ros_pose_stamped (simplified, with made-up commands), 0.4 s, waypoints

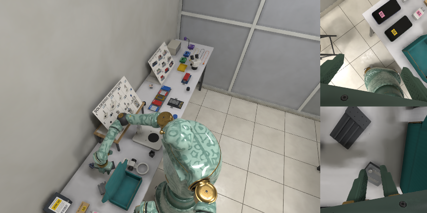R 516 -211 117, 4 5 -100, -83 56 0, 26. L 407 215 293, 29 -2 -96, -9 -100 -1, 110. Base. Camera 392 451 1443, -25 -61 -75, -93 37 1
right_pose: {position: {x: 0.5157, y: -0.2111, z: 0.1174}, orientation: {x: -0.469, y: 0.883, z: 0.015, w: 0.028}}
right_gripper: {position: 0.0255}
left_pose: {position: {x: 0.4070, y: 0.2150, z: 0.2927}, orientation: {x: 0.988, y: -0.043, z: 0.148, w: 0.003}}
left_gripper: {position: 0.1100}
base: {forward: 0.0000, left: 0.0000, turn_left: 0.000}

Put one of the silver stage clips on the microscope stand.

right_pose: {position: {x: 0.5442, y: -0.1902, z: 0.0763}, orientation: {x: -0.245, y: 0.966, z: 0.020, w: 0.078}}
left_pose: {position: {x: 0.4073, y: 0.2153, z: 0.2929}, orientation: {x: 0.987, y: -0.043, z: 0.152, w: 0.002}}
base: {forward: 0.0004, left: 0.0003, turn_left: 0.000}
